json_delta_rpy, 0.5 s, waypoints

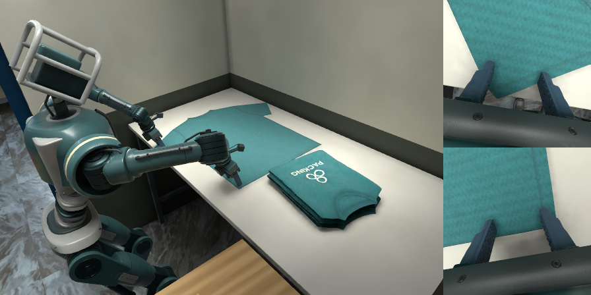R 531 -170 817, 34 1 -94, 0 -100 -1, 60. L 425 290 817, 33 -1 -94, -2 -100 0, 60. Base. Camera -66 -1036 1640, 46 71 -53, 81 -58 -9

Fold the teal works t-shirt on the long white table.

{"right": {"position": {"x": 1.2, "y": 1.6, "z": -4.0}, "rotation": {"roll": -0.1, "pitch": 0.8, "yaw": -0.3}, "grip": 0.44}, "left": {"position": {"x": -0.6, "y": 0.4, "z": -3.5}, "rotation": {"roll": 0.3, "pitch": -0.2, "yaw": 0.4}, "grip": 0.43}, "base": {"forward": 0.2, "left": 0.6, "turn_left": 0.0}}
